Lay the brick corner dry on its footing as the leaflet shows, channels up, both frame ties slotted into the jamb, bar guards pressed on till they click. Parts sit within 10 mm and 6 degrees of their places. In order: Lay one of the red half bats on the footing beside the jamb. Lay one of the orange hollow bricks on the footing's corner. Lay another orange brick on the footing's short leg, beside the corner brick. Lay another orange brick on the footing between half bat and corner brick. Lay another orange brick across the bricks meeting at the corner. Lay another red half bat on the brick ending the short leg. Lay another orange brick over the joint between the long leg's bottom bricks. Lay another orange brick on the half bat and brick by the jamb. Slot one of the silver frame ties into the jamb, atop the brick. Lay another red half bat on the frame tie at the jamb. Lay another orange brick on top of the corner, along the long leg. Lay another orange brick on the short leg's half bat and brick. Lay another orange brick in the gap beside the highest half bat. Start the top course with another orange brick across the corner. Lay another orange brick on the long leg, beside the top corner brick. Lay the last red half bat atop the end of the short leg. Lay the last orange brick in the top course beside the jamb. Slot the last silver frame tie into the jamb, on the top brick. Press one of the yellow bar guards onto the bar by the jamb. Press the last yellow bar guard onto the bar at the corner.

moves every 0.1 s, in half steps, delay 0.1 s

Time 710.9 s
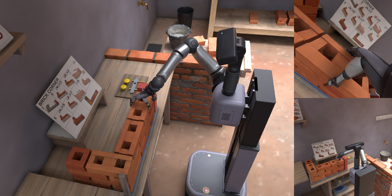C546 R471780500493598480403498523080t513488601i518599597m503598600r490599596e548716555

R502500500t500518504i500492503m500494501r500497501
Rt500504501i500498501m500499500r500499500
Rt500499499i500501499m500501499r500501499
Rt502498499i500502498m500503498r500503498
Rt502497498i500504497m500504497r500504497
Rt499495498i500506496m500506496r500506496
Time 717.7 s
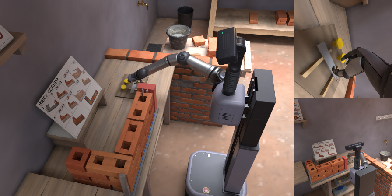C546 R453820598506589544402497520020t513517605i512563605m505536562r492534556e541749568

R502546496502504498500
R502546498
R502532498
hold
hold
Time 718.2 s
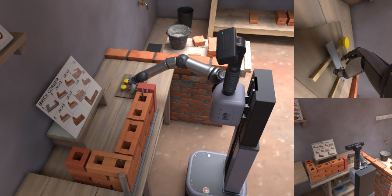C546 R453827598508589545402498522020t513517605i512563605m505536562r492534556e539753566

hold
R502498498
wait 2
Rt500506500i500496500
hold
Ri500495500
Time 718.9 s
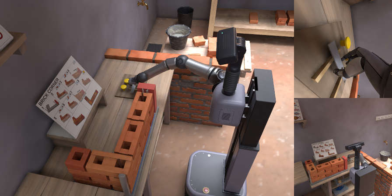C546 R453828597508589545402498522015t513521605i513560605m505536562r492534556e539753566

Rt500505500i500495500
Rt500504500i500495500
Rt500501500i501498500
Rt500505498i501494498r500500499
Rt500510497i501490497m500500497r500500497
hold
Rt501510497
Rm500500497r500500498
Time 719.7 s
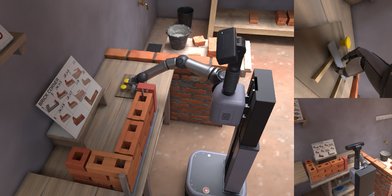C546 R453828597508589545402498522010t513524604i513557605m505536559r492534553e539753566

Rr500500498
Rm500500497r500500498
hold
Rm500500498r500500498
R502494498
R502492498
R502488498m500501498r500501498
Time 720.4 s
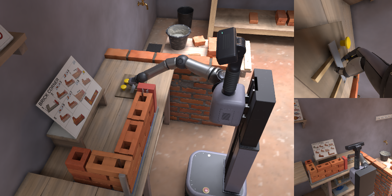C546 R453828597508589545402498522010t513524604i512557605m505536555r492534549e539753566

R500486498
R500482498
R500478498
R502474498t500509498m500501500r500501499
R502470498
